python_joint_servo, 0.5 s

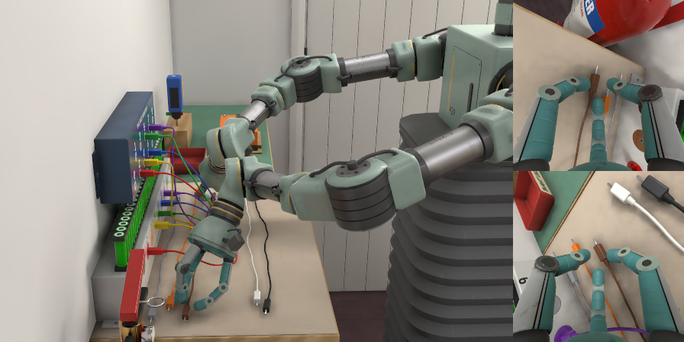R joints 82 8 -108 61 102 -121 -6, 626 -203 29, 17 -65 -74, -19 72 -67, 27, tips 0 -21 147, 18 11 147, -19 10 147. L joints 73 26 -90 80 74 -114 -34, 650 265 28, 42 52 -75, 47 58 66, 27, tips 0 21 147, 18 -11 147, -18 -11 147. Torso joints 419. Base. Camera 549 1194 635, -2 -93 -37, -100 2 0
right.servo_j([1.435, 0.144, -1.889, 1.061, 1.779, -2.106, -0.109])
right.gripper.move(0.027)
right.move_thumb(0.000, -0.021, 0.147)
right.move_index(0.018, 0.011, 0.147)
right.move_middle(-0.019, 0.010, 0.147)
left.servo_j([1.272, 0.453, -1.569, 1.396, 1.288, -1.993, -0.587])
left.gripper.move(0.027)
left.move_thumb(0.000, 0.021, 0.147)
left.move_index(0.018, -0.011, 0.147)
left.move_middle(-0.018, -0.011, 0.147)
torso.move(0.419)
base.move(0.000, 0.000, 0.000)

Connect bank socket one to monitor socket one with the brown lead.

right.servo_j([1.412, 0.138, -1.887, 1.031, 1.741, -2.077, -0.132])
left.servo_j([1.255, 0.435, -1.571, 1.364, 1.297, -2.018, -0.526])
left.gripper.move(0.026)
